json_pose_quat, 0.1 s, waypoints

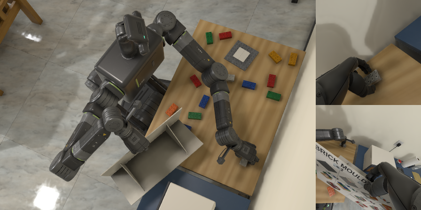R 305 -275 341, -14 9 -99, 97 -17 -15, 0, tips 14 38 124, 22 50 124, 6 49 124, -10 43 56, -22 41 51. L 653 -39 28, 0 0 -100, -98 -19 0, 41, tips 15 -19 125, 24 -74 125, 6 -75 126, -10 -40 66, -21 -40 60. Base. Camera 752 -407 1801, -31 19 -93, 79 59 -15
{"right": {"position": [0.305, -0.275, 0.341], "rotation": [0.080, -0.765, -0.639, 0.023], "gripper": 0.000, "thumb": [0.014, 0.038, 0.124], "index": [0.022, 0.050, 0.124], "middle": [0.006, 0.049, 0.124], "ring": [-0.010, 0.043, 0.056], "little": [-0.022, 0.041, 0.051]}, "left": {"position": [0.653, -0.039, 0.028], "rotation": [0.000, 0.770, -0.638, -0.003], "gripper": 0.041, "thumb": [0.015, -0.019, 0.125], "index": [0.024, -0.074, 0.125], "middle": [0.006, -0.075, 0.126], "ring": [-0.010, -0.040, 0.066], "little": [-0.021, -0.040, 0.060]}, "base": [0.000, 0.000, 0.000]}

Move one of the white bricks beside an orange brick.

{"right": {"position": [0.305, -0.276, 0.342], "rotation": [0.083, -0.765, -0.638, 0.024], "thumb": [0.013, 0.068, 0.109], "index": [0.019, 0.035, 0.117], "middle": [0.004, 0.032, 0.113], "little": [-0.021, 0.041, 0.052]}, "left": {"position": [0.653, -0.039, 0.017], "rotation": [0.001, 0.769, -0.639, -0.002], "gripper": 0.014, "thumb": [0.015, -0.029, 0.125], "index": [0.023, -0.065, 0.125], "middle": [0.006, -0.066, 0.125], "little": [-0.021, -0.040, 0.059]}, "base": [0.000, 0.000, 0.001]}
